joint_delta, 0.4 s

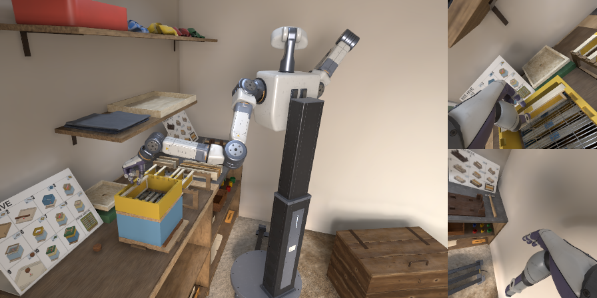R joints 1 140 -38 122 -28 7 155, 412 -470 462, 0 0 -100, 100 0 0, 96, tips 15 -12 123, 21 106 124, 4 106 125, -13 107 122, -28 104 102. L joints -44 27 74 93 54 -62 -15, 104 746 255, -6 7 -100, -72 -70 -1, 7, tips 15 -31 125, 15 -62 126, 6 -45 64, -10 -43 57, -22 -42 52. Torso joints 927. Base. Camera -990 971 835, 80 -49 -36, -50 -86 5

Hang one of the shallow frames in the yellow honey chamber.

L498501502502501497502502t500500500i499498500m500500500r500500500l500500500 B500500500
